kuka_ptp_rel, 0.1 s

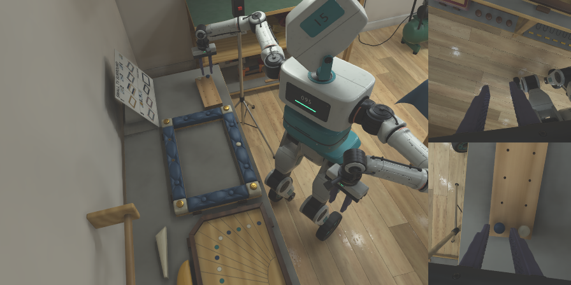R joints 77 127 -92 80 -80 79 -109, 67 -731 74, 1 1 -100, 87 -49 0, 38. L joints 90 74 -72 128 102 -105 51, 332 309 177, 0 0 -100, -8 -100 0, 38. Torso joints 343. Base. Camera 964 506 1242, -37 -53 -76, -74 67 -10

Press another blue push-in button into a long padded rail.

; hold
